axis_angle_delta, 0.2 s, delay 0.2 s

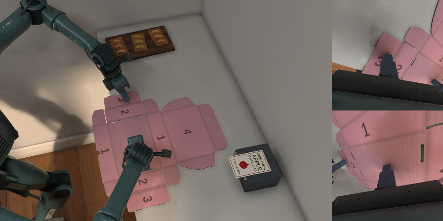R 495 -44 877, 2 54 -84, 1 -84 -54, 0. L 504 199 876, 23 -21 -95, 29 -92 27, 0. Base. Camera 438 -666 1932, 15 58 -80, 97 -26 -1

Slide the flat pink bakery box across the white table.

right position: -0.4 -0.1 -1.4; rotation: -0.62 0.77 0.17 1.5; gripper: 0.0
left position: -1.8 -1.1 1.8; rotation: 0.72 -0.18 -0.67 3.4
base: 0.0 0.0 0.0
